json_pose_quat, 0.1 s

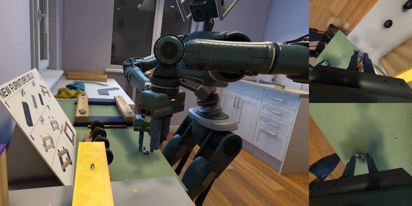R 311 178 22, 1 -1 -100, 99 -17 1, 32. L 371 443 170, -1 0 -100, 85 53 -1, 17. Base. Camera 542 867 370, -32 -92 -23, -95 31 11
{"right": {"position": [0.311, 0.178, 0.022], "rotation": [0.005, 0.765, 0.644, 0.001], "gripper": 0.032}, "left": {"position": [0.371, 0.443, 0.170], "rotation": [0.002, -0.485, -0.875, 0.002], "gripper": 0.017}, "base": [0.000, 0.000, 0.000]}

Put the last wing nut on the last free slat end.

{"right": {"position": [0.310, 0.179, 0.013], "rotation": [0.005, 0.765, 0.644, 0.002], "gripper": 0.031}, "left": {"gripper": 0.012}}
